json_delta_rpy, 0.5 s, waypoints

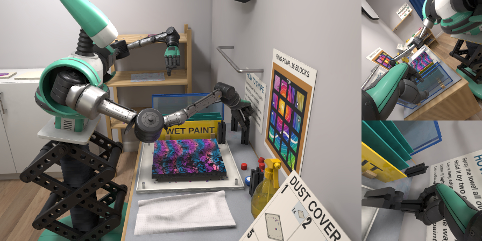R 719 -42 95, 43 -16 -89, 35 94 0, 24, tips 15 27 124, 23 66 125, 6 66 125, -10 41 59, -21 40 53. L 401 260 255, -1 -22 -98, 8 97 -22, 14, tips 15 -27 125, 15 -67 125, 6 -43 74, -10 -40 66, -21 -39 60. Base. Camera 415 -1202 613, 2 92 -39, 100 -3 -2

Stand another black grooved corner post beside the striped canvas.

{"right": {"position": {"x": -34.1, "y": -88.5, "z": 28.1}, "rotation": {"roll": -0.1, "pitch": 0.3, "yaw": 6.2}, "grip": 0.10, "thumb": {"thumb_x": 2.2, "thumb_y": 27.8, "thumb_z": -10.0}, "index": {"index_x": -1.9, "index_y": -14.8, "index_z": -4.9}, "middle": {"middle_x": 0.0, "middle_y": -14.0, "middle_z": -5.0}, "ring": {"ring_x": 0.0, "ring_y": 1.5, "ring_z": -2.9}, "little": {"little_x": 0.2, "little_y": 0.6, "little_z": -0.9}}, "left": {"position": {"x": -0.1, "y": -0.2, "z": 0.3}, "thumb": {"thumb_x": 0.0, "thumb_y": -0.1, "thumb_z": 0.0}, "index": {"index_x": -0.3, "index_y": -0.1, "index_z": 0.0}, "middle": {"middle_x": -0.1, "middle_y": -0.7, "middle_z": -0.9}, "ring": {"ring_x": 0.0, "ring_y": 0.1, "ring_z": -0.1}, "little": {"little_x": -0.7, "little_y": -0.1, "little_z": -0.4}}, "base": {"forward": 0.0, "left": -0.2, "turn_left": 0.0}}
